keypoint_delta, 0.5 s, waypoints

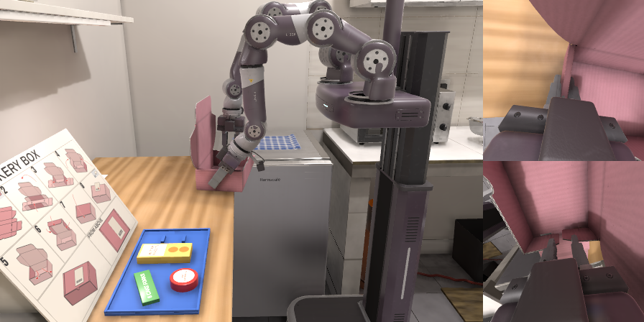R -47 404 1333, -6 100 0, -99 -6 15, 31. L -93 448 1118, -59 80 9, 16 0 99, 13. Base. Camera 1378, 0 32 95, 100 1 0

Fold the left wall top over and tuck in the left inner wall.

R500505501506500499498500501 L500512500500499496501499504
